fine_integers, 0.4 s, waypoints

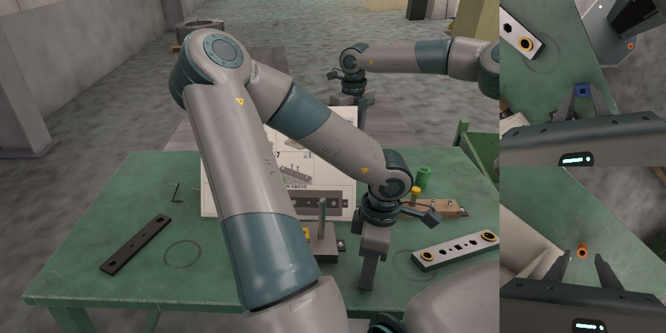R 749 -155 960, 0 0 -100, 18 -98 0, 61. L 339 14 887, 0 1 -100, -80 60 1, 35. Base. Camera -66 335 1485, 82 -18 -54, -25 -97 -7
74936,-15548,96001,31269,2832,-68,6073,33937,1401,88657,-14027,28054,141,3532,0,0,0

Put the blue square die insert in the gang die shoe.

74943,-15557,96000,31267,2832,-66,6073,34194,1631,93840,-14027,28063,149,2531,-16,-5,1
